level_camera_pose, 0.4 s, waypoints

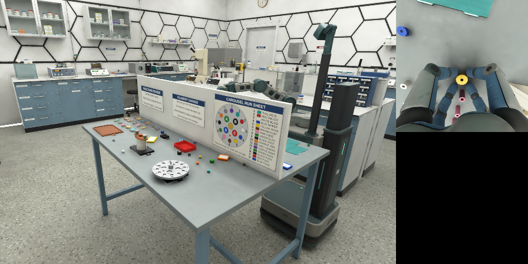R 179 537 1730, 0 100 0, -99 0 -12, 34, tips 0 -27 157, 27 0 157, 0 27 157, -26 0 158. Base. Camera 1407, 1 33 94, 100 -2 0
R545634683500600500401500488034t500500500i500500500m500500500r500500500 B500500500

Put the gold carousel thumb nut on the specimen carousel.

R545634683500600500401500488021t500507500i493500500m500493500r509500500
